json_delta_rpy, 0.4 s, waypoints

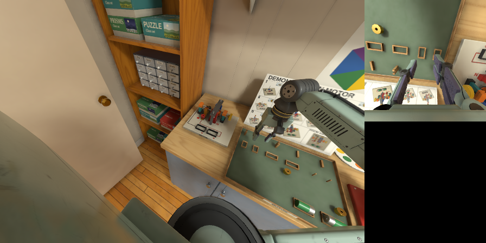R 705 -96 107, 0 0 -100, -13 99 0, 40. Base. Camera 225 42 561, 59 36 -72, 52 -85 0

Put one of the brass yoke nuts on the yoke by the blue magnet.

{"arm": {"position": {"x": -58.4, "y": -147.3, "z": -55.0}, "rotation": {"roll": 0.1, "pitch": 0.3, "yaw": 4.7}}, "base": {"forward": 0.1, "left": 0.0, "turn_left": 0.0}}
